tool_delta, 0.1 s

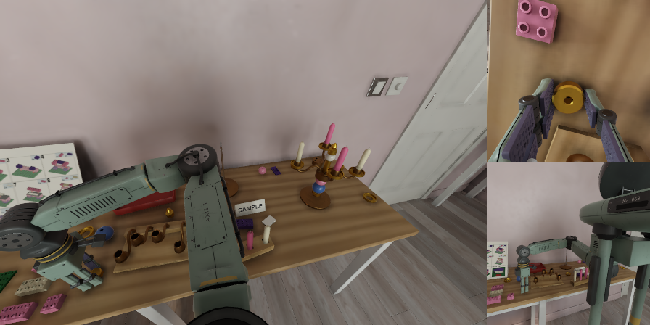R -442 543 188, 0 100 0, -47 0 89, 36. Base. Camera 563, 0 59 80, 100 0 0

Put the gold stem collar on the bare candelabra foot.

R500500494500500500491 B500500500
